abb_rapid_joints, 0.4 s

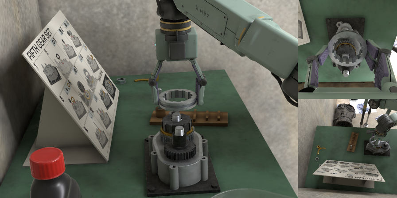R joints -85 109 65 109 63 105 30, 595 177 140, 0 0 -100, -89 -46 0, 81. Torso joints 568. Base. Camera 218 1015 527, 43 -81 -39, -89 -45 -5
MoveAbsJ [-85.2,108.7,65.5,109.4,63.3,105.1,30.5], vmax, fine, tool0;
g_MoveTo 81.0;
Set_torso [567.7];
Set_base [0.0,0.0,0.0];

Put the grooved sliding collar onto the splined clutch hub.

MoveAbsJ [-89.1,107.2,65.4,108.5,64.9,106.2,34.0], vmax, fine, tool0;
g_MoveTo 73.1;
Set_base [-0.2,0.0,0.0];
